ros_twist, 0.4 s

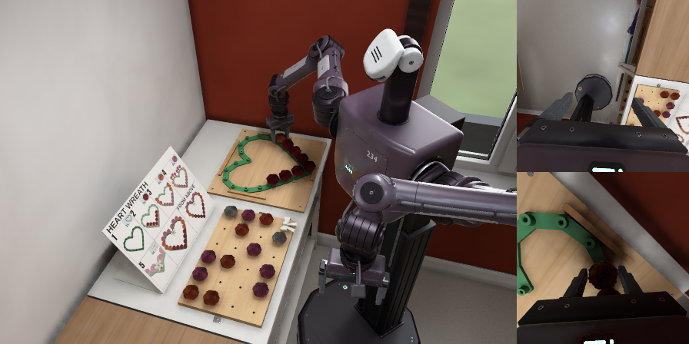R -30 -674 29, 0 0 -100, -100 5 0, 57. L 371 255 384, 0 0 -100, 72 -70 0, 110. Base. Camera 768 614 1213, -34 -65 -67, -87 50 -4

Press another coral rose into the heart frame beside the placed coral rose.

right_twist: {linear: {x: 0.001, y: 0.001, z: 0.012}, angular: {x: 0.00, y: 0.00, z: 0.00}}
right_gripper: {position: 0.060}
left_twist: {linear: {x: 0.000, y: 0.000, z: 0.000}, angular: {x: 0.00, y: 0.00, z: 0.00}}
left_gripper: {position: 0.110}
cmd_vel: {linear: {x: 0.000, y: 0.000}, angular: {z: 0.000}}
